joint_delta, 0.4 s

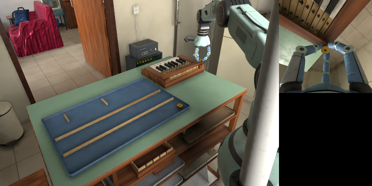R joints 34 66 39 3 70 51, 569 -392 906, 0 0 -100, 8 -100 0, 22, tips 0 -18 146, 17 6 146, -15 13 147. Torso joints 305. Base. Camera -159 542 1415, 70 -46 -55, -57 -82 -5

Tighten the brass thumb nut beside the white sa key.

R500498503500499588485t500519490i474494485m521478484
